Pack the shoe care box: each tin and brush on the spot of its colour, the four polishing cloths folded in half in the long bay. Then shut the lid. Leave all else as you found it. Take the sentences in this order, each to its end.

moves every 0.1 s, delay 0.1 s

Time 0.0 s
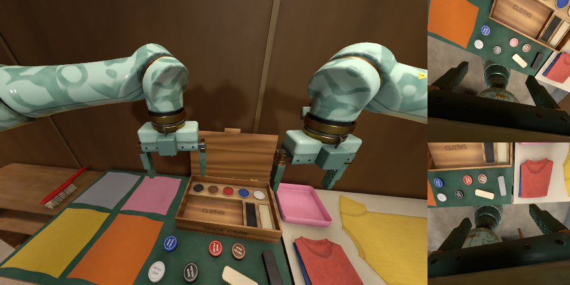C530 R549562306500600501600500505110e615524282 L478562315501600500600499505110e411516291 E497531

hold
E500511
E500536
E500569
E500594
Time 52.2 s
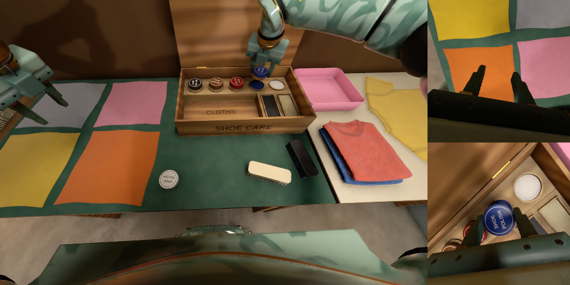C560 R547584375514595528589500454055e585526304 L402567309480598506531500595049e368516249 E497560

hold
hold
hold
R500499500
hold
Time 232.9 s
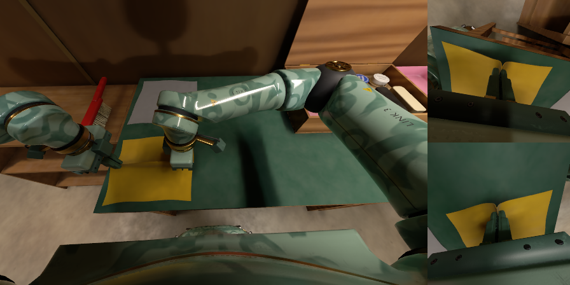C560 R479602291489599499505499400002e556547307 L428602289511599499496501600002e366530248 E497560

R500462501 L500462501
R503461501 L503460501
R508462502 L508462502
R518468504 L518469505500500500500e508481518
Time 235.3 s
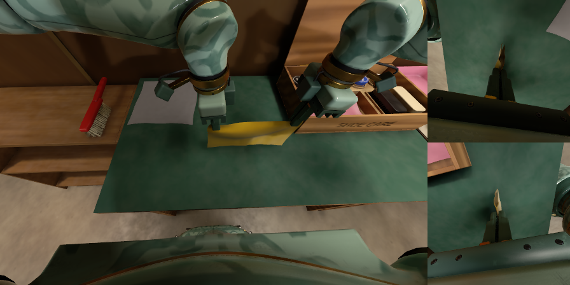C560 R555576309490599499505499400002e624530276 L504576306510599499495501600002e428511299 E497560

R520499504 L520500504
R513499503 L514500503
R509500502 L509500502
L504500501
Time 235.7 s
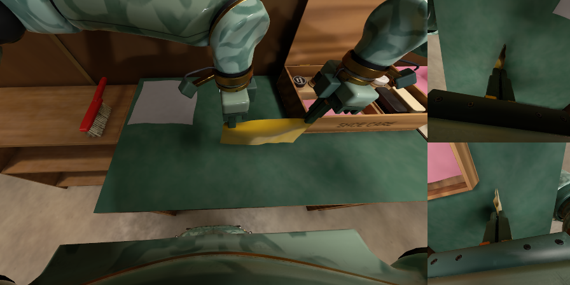C560 R564576310490600499505499400002e628530270 L513576308510599500495501600002e436512300 E497560

hold
R500499499
hold
hold
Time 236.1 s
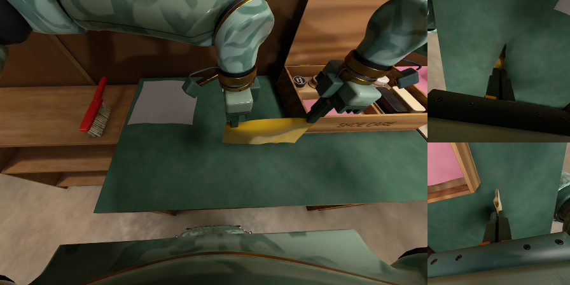C560 R565576311490600499505499400002e629530269 L514576309511599500495501600002e438512300 E497560

hold
hold
hold
L500500499
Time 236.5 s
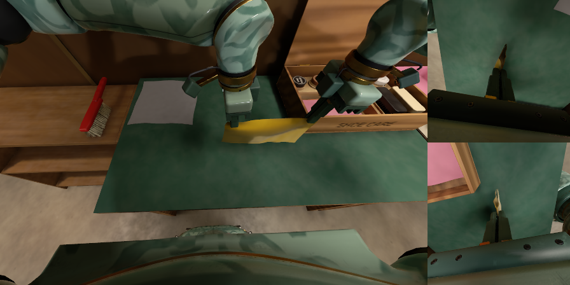C560 R565576311490600499505499400002e629530269 L514576309511599500495501600002e437512300 E497560

hold
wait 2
B500498500
B500492500
B500483500
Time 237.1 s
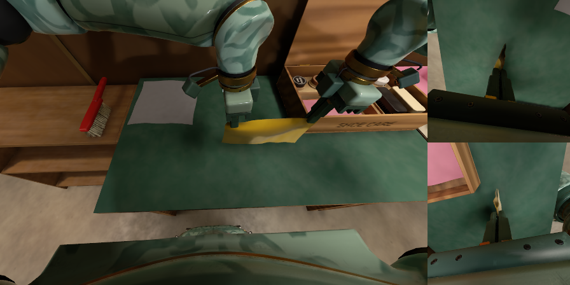C560 R565576311491600499505499400002e629530269 L514576308511599500495501600002e438512300 E497560

B500473500
B499465500
B499457501
B499451501
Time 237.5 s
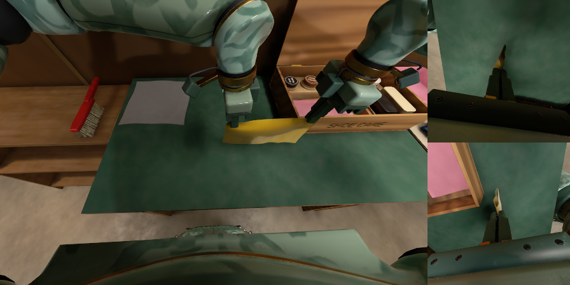C560 R565576311491600499505499400002e629530269 L514576308511599500495501600002e438512300 E497560

B499446501
B499443501
B500441501
B500441501
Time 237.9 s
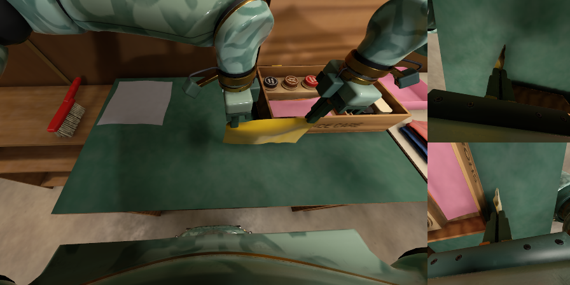C560 R565576311490600499505499400002e629530269 L514576308511599500495501600002e438512300 E497560

B499442501
B499446501
L499499499 B499451500
B499457500
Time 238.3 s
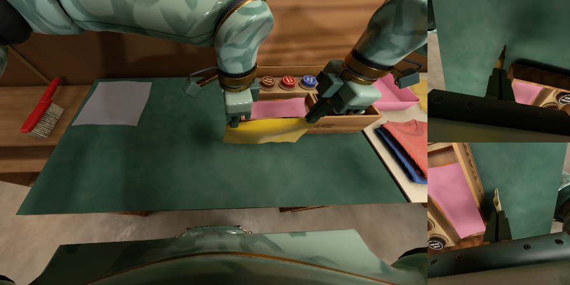C560 R565576311490600499505499400002e628530269 L514576308511599500495501600002e437512300 E497560

B499464500
B500473500
B500483500
B500492500
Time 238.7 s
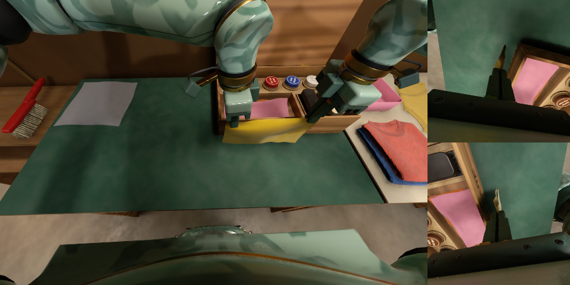C560 R565576311490600499505499400002e628530270 L514576308511599500495501600002e437512300 E497560

hold
hold
hold
hold
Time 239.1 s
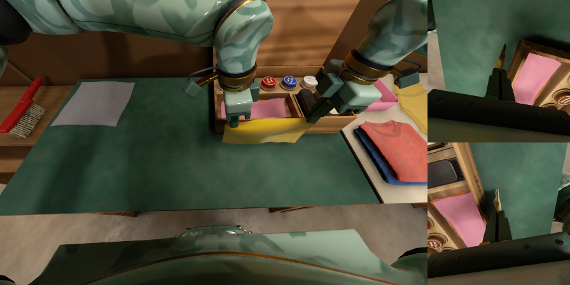C560 R565576311490600499505499400002e629530269 L514576308511599500495501600002e437512300 E497560

hold
R500500501 L500500502
R500500504 L500500504
R501502508500501500500 L501501509500501500500
R501503512 L501502513
